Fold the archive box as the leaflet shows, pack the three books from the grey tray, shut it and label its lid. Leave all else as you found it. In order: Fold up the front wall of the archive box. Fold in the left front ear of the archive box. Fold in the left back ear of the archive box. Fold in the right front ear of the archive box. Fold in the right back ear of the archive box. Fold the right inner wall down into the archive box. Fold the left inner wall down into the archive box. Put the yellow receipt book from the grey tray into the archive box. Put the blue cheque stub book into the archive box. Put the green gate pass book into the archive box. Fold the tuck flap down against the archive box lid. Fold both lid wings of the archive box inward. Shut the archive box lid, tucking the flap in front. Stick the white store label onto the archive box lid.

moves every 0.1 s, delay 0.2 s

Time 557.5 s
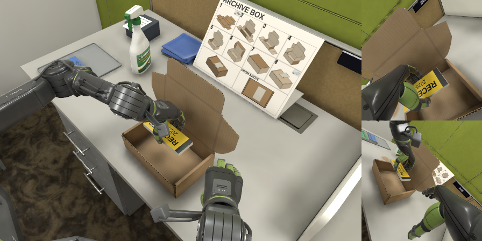C549 R522650328504597525517474595096t515488623i521606624m504606626r487607622l472604602e503648228 L496662378500600501427501432052t515485624i521418625m503418625r488418622l473422609e419636407

hold
hold
hold
L499515501
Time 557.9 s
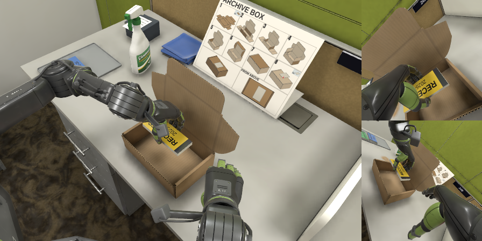C549 R522650328504597525517474595096t515488623i521606624m504606626r487607622l472604602e503648228 L495661378500600501427501432052t515485624i521418625m503418625r488418622l473422609e419636407

L498532501t500469492m501509498r500504500
L498538501
L498535501
L498532501
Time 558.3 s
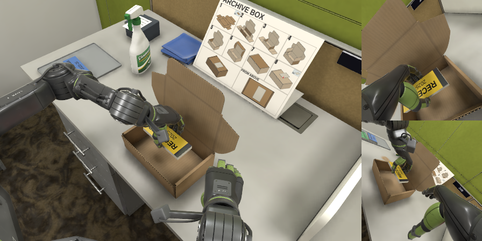C549 R522650328504597525517474595096t515488623i521606624m504606626r487607622l472604602e503648228 L495669378500600501427500432052t515485624i521418625m504417625r488418622l473422609e418640408

L498528500
L498524500e497510500
L499520500t501477496i500514499m500507499r500503500
L499511501t500492499i500505500m500502500r500501500
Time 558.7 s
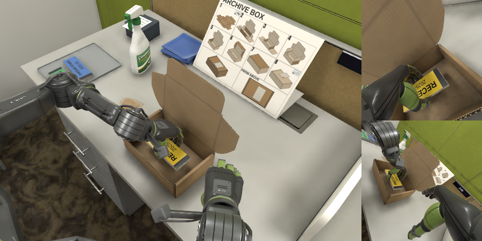C549 R522650328504597525517474595096t515488623i521606624m504606626r487607622l472604602e503648228 L495683378500600501427500432052t514485624i521418625m504417625r488417622l473422609e416648408

Lt500501500i500499500m500499500r500499500l500499500
Lt500503500i500497500m500497500r500497500l500496500
Lt500504500i500495500m500495500r500495500l500494500
Lt501514500i500488500m500489500r500489500l500487499
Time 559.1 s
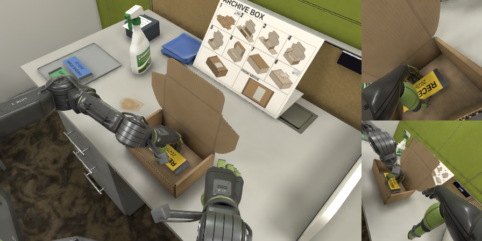C549 R522650328504597525517474595096t515488623i521606624m504606626r487607622l472604602e503647228 L495689379500600501427500432055t514487624i521417626m504417625r488417622l473422609e415651408

Lt501511500i500492500m500493500r500494500
L499499500t501506500i500498500m500498500
hold
hold
